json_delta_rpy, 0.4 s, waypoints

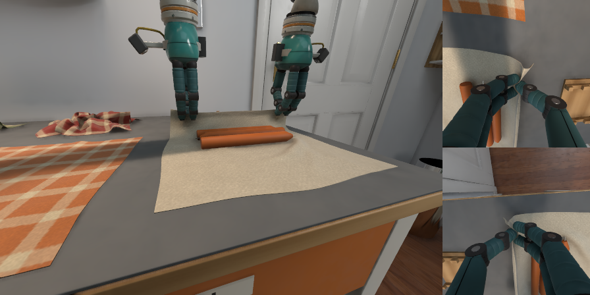R 536 -249 231, 11 0 -99, -99 -5 -11, 0, tips 0 -8 146, 12 3 147, -12 2 147. L 525 -20 231, 11 0 -99, 99 6 11, 0, tips 0 7 146, 12 -4 147, -12 -4 148. Base. Head -12 20. Camera 180 -19 274, 92 -20 -34, -21 -98 0

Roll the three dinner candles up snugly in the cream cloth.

{"right": {"position": {"x": -22.0, "y": -1.7, "z": 1.9}, "rotation": {"roll": 0.0, "pitch": -4.4, "yaw": 0.0}, "thumb": {"thumb_x": 0.0, "thumb_y": 17.7, "thumb_z": -9.3}, "index": {"index_x": 0.0, "index_y": -14.3, "index_z": -6.8}, "middle": {"middle_x": 0.0, "middle_y": -13.2, "middle_z": -6.8}}, "left": {"position": {"x": -22.2, "y": -1.1, "z": 2.1}, "rotation": {"roll": 0.2, "pitch": -4.4, "yaw": 0.0}, "thumb": {"thumb_x": 0.0, "thumb_y": -18.3, "thumb_z": -9.6}, "index": {"index_x": 0.0, "index_y": 15.3, "index_z": -7.6}, "middle": {"middle_x": 0.0, "middle_y": 16.1, "middle_z": -7.8}}, "head": {"pan": 0.1, "tilt": 0.0}}
